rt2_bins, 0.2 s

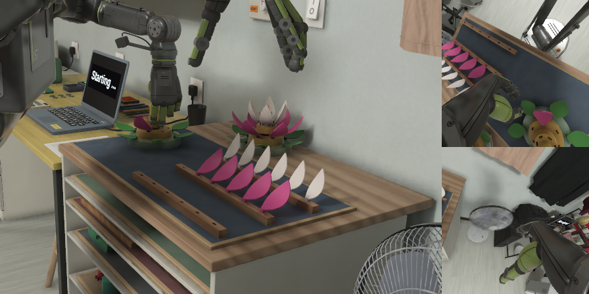R 422 -379 387, 0 -1 -100, 100 0 0, 96, tips 15 -12 123, 21 106 124, 4 106 125, -13 107 122, -28 104 102. L 296 378 120, -9 53 -85, -12 84 53, 20, tips 15 -29 125, 24 -65 125, 6 -65 125, -10 -40 66, -21 -39 60. Base. Camera 334 -1086 493, 9 95 -29, 100 -8 4

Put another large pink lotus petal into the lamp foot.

0 128 128 128 128 128 128 0 128 128 128 128 128 128 128 128 128 128 128 128 128 128 128 148 111 128 130 128 185 200 128 128 128 128 128 128 128 128 128 128 128 128 128 128 128 128 128 128
